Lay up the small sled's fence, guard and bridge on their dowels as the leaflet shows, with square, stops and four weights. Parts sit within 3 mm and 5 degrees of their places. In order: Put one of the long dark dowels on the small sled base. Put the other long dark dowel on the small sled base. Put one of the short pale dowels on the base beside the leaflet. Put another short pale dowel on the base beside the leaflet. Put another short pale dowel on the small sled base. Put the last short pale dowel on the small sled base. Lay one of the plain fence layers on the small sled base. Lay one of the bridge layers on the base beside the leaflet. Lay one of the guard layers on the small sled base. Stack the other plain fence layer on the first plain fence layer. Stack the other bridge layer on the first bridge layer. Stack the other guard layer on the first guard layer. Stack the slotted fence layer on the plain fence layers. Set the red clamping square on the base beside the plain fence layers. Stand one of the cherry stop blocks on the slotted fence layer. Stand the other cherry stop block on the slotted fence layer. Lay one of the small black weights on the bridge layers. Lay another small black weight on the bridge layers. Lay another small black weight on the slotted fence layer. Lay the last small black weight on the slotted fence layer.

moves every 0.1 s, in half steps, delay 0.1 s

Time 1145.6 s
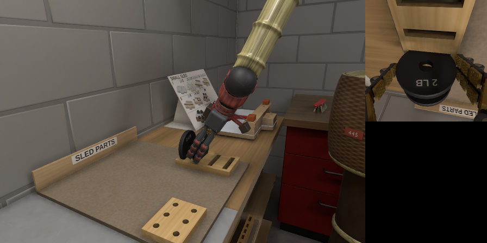C517 R515576434464585540452519415109e598432424

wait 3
R504472502
R506446506498498498500
R511412517496494494500
R526394533493488490500
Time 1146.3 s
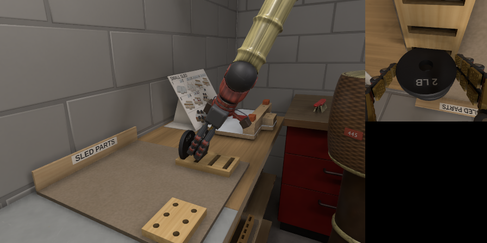C517 R517567436466587537455519413109e601424427

R541414556491482482500
R552444571489478477500e520440561
R557470581490476473500
R553474579490474473500
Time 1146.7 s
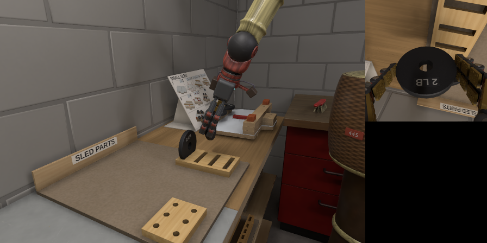C517 R527558448475593526471519406109e607409439

R555474579490474471500
R557474579492474470500
R561474579494474470500
R563472579496474470500
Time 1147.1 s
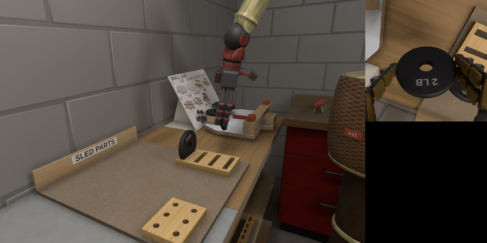C517 R539555464491598517493516402109e607402451

R563472581496476470500
R563474581498476470500
R561474581500474468500
R563474579502474468500
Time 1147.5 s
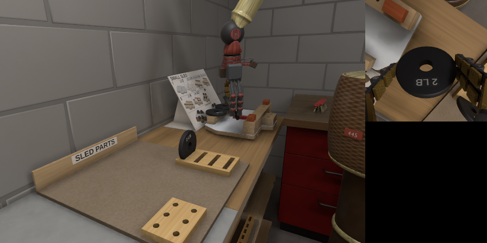C517 R552552480510598514514513402109e608400461

R561472581504474468500
R565474580504476468500
R565474582506476468500
R563472583508474469500
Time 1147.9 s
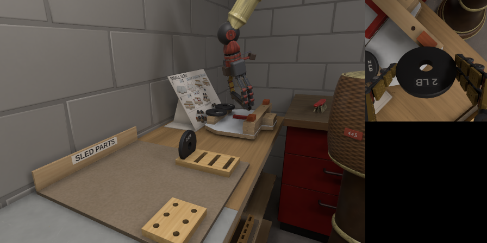C517 R565549497529594519534509406109e607401469

R563472583510474469500
R563472583512474469500
R565474584514476469500
R565474584514476469500
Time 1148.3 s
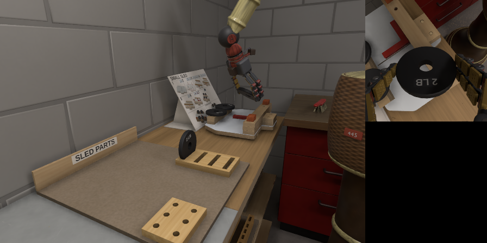C517 R577545514544584532552506415109e607403474

R565474584516476469500
R563474585518476471500
R565484584520476473500
R565496582520476473500
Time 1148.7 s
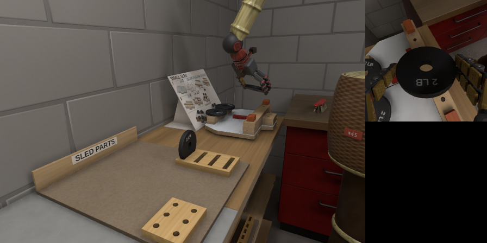C517 R590543532552570549566503425109e607406479

R563522579523476475500
R556544573521478477500
R543572558517484483500
R530586538513488489500
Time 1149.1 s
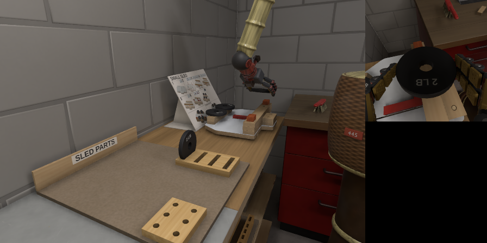C517 R602553547554554565577500436109e602419486

R517582519
R508564508504496498500
R502532502
hold
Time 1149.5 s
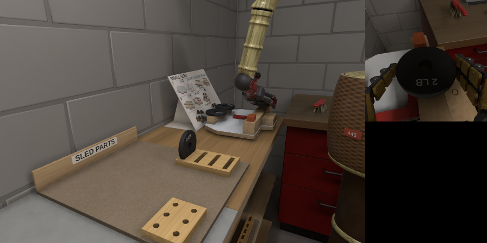C517 R604568550554550568579500438109e596433490

R502492498
hold
hold
hold
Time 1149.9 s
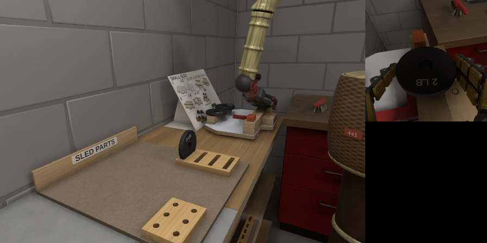C517 R604568550553550568579500438109e596433490

R500500498504500496500
R500506496
R500510496504500496500
R498506496
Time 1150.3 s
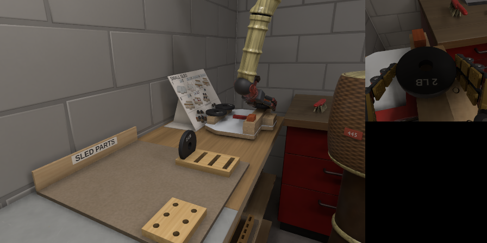C517 R603570549555547569579499438109e595437489

R502506496502500498500
R502502498
hold
hold
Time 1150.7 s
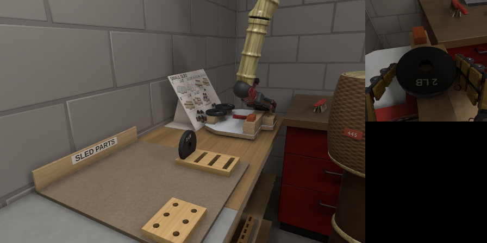C517 R603571549555547569579499438109e594439489

R502502500500500500513
hold
hold
hold
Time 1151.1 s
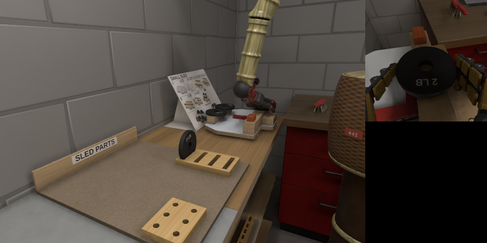C517 R603571549555546569579499438109e593439490

hold
hold
R504496498
hold
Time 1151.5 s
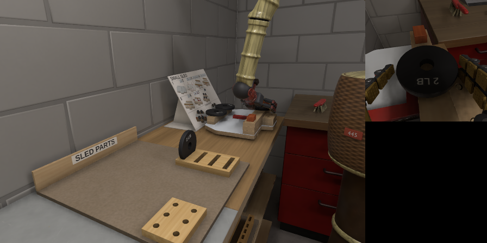C517 R603572549555546569579499438122e593440490

hold
hold
hold
hold
hold
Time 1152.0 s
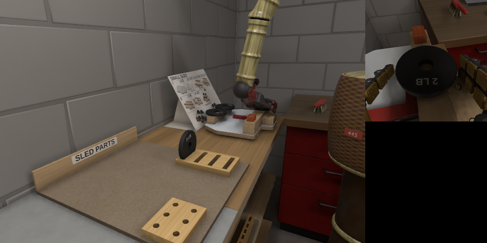C517 R603572549555546569579499438122e593440490

R504496498
R506496496
hold
hold
hold
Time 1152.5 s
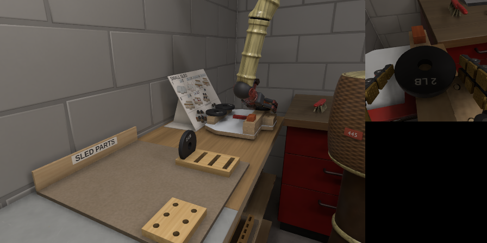C517 R603572549555547569579499438122e593439489

R502472500
R500446496
R487422483496504504500
R476420463491510511506
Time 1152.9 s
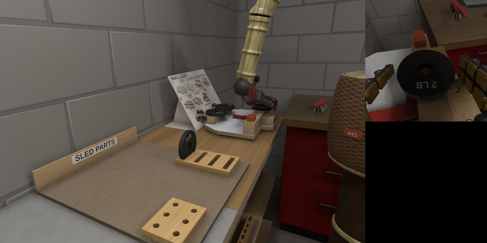C517 R603565548555547569579499438122e596431487

R454442441483516517500
R439474421477522523500
R429494414477526525500
R427500412478528527500
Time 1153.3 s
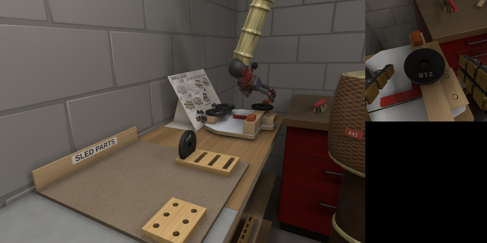C517 R591556533555564554569502428125e599419480

R429504410480528531500
R429500410480526533500
R431500410482526533500
R429500410484528535500
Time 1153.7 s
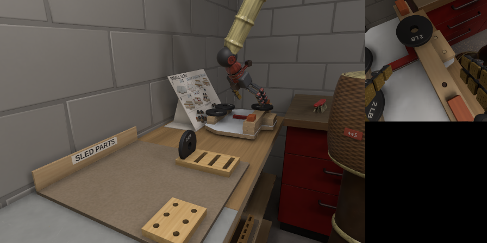C517 R576557515547581535554505416128e599413475

R427502410486528535500
R425500410486528537500
R427500410488528537500
R429500410490528537500
